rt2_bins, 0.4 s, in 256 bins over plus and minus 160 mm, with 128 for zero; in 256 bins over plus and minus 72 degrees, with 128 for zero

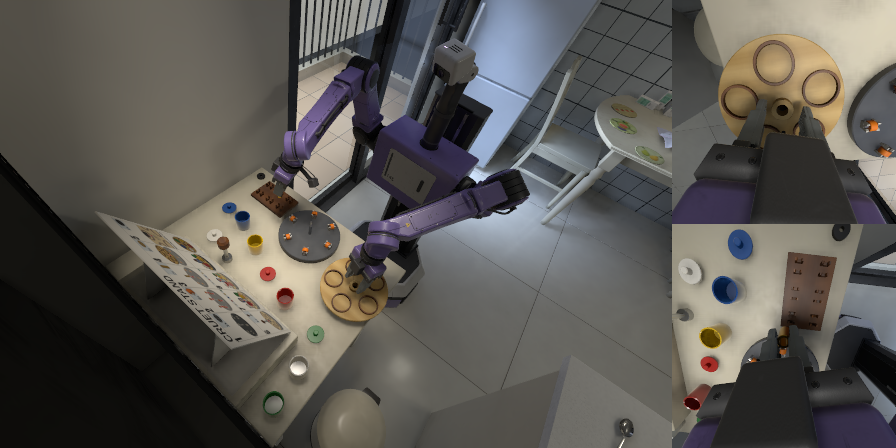R 535 -239 131, 10 -25 -96, -93 -35 0, 17. L 575 137 75, 17 -5 -98, -26 -97 0, 48. Base. Camera 1000 298 885, -52 -33 -79, -67 73 14

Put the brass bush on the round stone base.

0 122 205 128 128 129 143 255 128 128 128 128 128 128 125 128 128 128
